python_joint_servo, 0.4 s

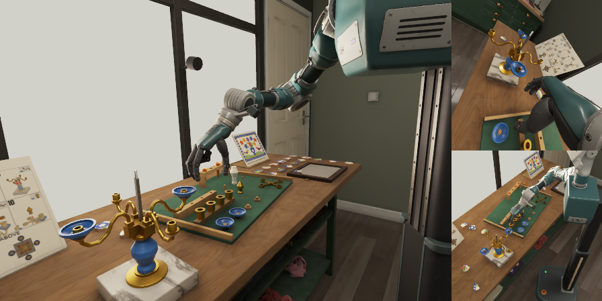R joints 28 56 -57 125 36 -54 26, 419 -95 206, 2 1 -100, 78 62 2, 72, tips 15 3 124, 24 90 125, 6 90 125, -10 40 66, -21 39 60. Torso joints 891. Base. Camera 248 553 399, 19 -96 -19, -98 -18 -4
arm.servo_j([0.488, 0.975, -0.995, 2.181, 0.637, -0.951, 0.449])
arm.gripper.move(0.072)
arm.move_thumb(0.015, 0.003, 0.124)
arm.move_index(0.024, 0.090, 0.125)
arm.move_middle(0.006, 0.090, 0.125)
arm.move_ring(-0.010, 0.040, 0.066)
arm.move_little(-0.021, 0.039, 0.060)
torso.move(0.891)
base.move(0.000, 0.000, 0.000)

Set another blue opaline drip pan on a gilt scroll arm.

arm.servo_j([0.211, 1.105, -0.912, 2.159, 0.354, -0.819, 0.748])
arm.gripper.move(0.073)
arm.move_middle(0.006, 0.091, 0.125)
base.move(0.000, 0.000, 0.001)
